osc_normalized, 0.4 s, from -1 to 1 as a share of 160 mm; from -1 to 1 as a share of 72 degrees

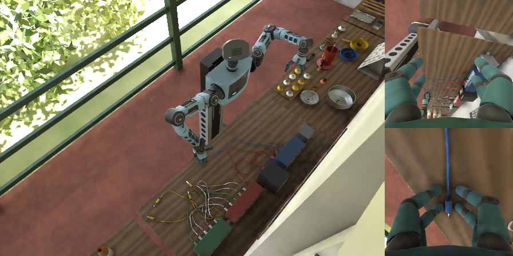R 176 -427 816, 2 4 -100, 92 -39 1, 23, tips 19 -20 131, 19 19 131, -19 20 131, -19 -19 131. L 297 410 1136, 4 -27 -96, 98 17 -1, 88, tips 19 52 131, 19 -52 131, -19 -52 131, -19 52 131. Base. Camera 774 -1025 2594, -40 35 -85, 72 70 -5

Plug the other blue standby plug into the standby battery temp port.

[0.000, 0.000, 0.003, 0.000, 0.000, 0.000, 0.82, 0.000, 0.033, 0.000, 0.000, -0.028, 0.000, 0.000, -0.027, 0.000, 0.000, 0.025, -0.002, 0.000, 0.000, 0.000, 0.000, 0.000, 0.000, -0.58, 0.000, 0.000, 0.000, 0.000, 0.000, 0.000, 0.000, 0.000, 0.000, 0.000, 0.000, 0.000, 0.000, 0.000, 0.000]
